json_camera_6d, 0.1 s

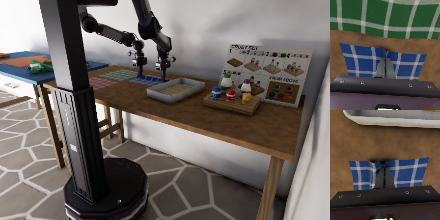R -12 -210 1461, 1 91 41, -58 34 -74, 2. L -179 -256 1568, 0 91 41, 57 -34 75, 2. Base. Camera 1232, -1 -91 -41
{"right": {"position": [-0.012, -0.210, 1.461], "rotation": [0.818, 0.229, -0.528, -0.575, 0.341, -0.744], "gripper": 0.002}, "left": {"position": [-0.179, -0.256, 1.568], "rotation": [-0.818, -0.233, 0.525, 0.575, -0.338, 0.745], "gripper": 0.002}, "base": [0.000, 0.000, 0.000]}

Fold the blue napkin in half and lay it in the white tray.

{"right": {"position": [-0.012, -0.233, 1.450], "rotation": [0.818, 0.228, -0.529, -0.576, 0.342, -0.743], "gripper": 0.003}, "left": {"position": [-0.178, -0.280, 1.558], "rotation": [-0.819, -0.233, 0.525, 0.574, -0.337, 0.746], "gripper": 0.003}, "base": [0.000, 0.000, 0.000]}
